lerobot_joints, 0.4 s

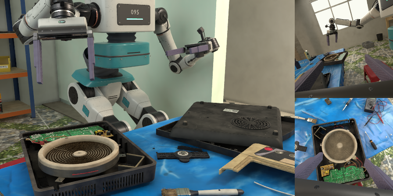R joints 56 66 -30 81 59 -94 36, 538 -569 233, 35 -19 -92, -57 -82 -4, 128. L joints 3 26 3 118 -70 81 -68, 365 83 251, 5 -100 -7, -99 -4 -15, 128. Torso joints 90. Camera 1297 -949 376, -72 65 -24, 67 75 0
{"right_j1.pos": 55.7, "right_j2.pos": 66.1, "right_j3.pos": -30.4, "right_j4.pos": 81.4, "right_j5.pos": 58.7, "right_j6.pos": -94.2, "right_j7.pos": 36.0, "right_grip.pos": 100, "left_j1.pos": 3.1, "left_j2.pos": 26.2, "left_j3.pos": 3.5, "left_j4.pos": 117.8, "left_j5.pos": -70.2, "left_j6.pos": 80.5, "left_j7.pos": -68.1, "left_grip.pos": 100, "t1.pos": 90.0}

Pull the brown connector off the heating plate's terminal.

{"right_j1.pos": 61.0, "right_j2.pos": 68.0, "right_j3.pos": -39.3, "right_j4.pos": 75.8, "right_j5.pos": 58.1, "right_j6.pos": -94.3, "right_j7.pos": 53.4, "right_grip.pos": 100, "left_j1.pos": 3.1, "left_j2.pos": 26.2, "left_j3.pos": 3.5, "left_j4.pos": 117.8, "left_j5.pos": -70.2, "left_j6.pos": 80.5, "left_j7.pos": -68.2, "left_grip.pos": 100, "t1.pos": 90.5}
